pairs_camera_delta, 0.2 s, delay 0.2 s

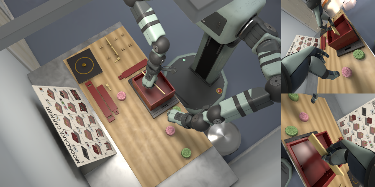R 63 -51 1282, 23 9 97, -59 80 7, 0, tips 15 35 104, 18 48 103, 4 46 102, -11 56 102. L 157 115 1200, 3 34 94, 87 46 -19, 37, tips 12 -5 104, 13 -73 105, 5 -36 62, -8 -34 55. Base. Camera 1351, -3 -33 -94

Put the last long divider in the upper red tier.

R: position x=+0 y=+1 z=+6 rotation rx=+0.7 ry=+3.1 rz=-3.2 grip=+1 thumb thumb_x=+1 thumb_y=+15 thumb_z=-6 index index_x=-1 index_y=-7 index_z=-3 middle middle_x=+0 middle_y=-5 middle_z=-3 | L: position x=+0 y=+0 z=+0 grip=-1 thumb thumb_x=+0 thumb_y=+0 thumb_z=+0 index index_x=+0 index_y=+0 index_z=+0 middle middle_x=+0 middle_y=-1 middle_z=+0 ring ring_x=+0 ring_y=+0 ring_z=-1 | base forward=+0 left=+0 turn_left=+0.0
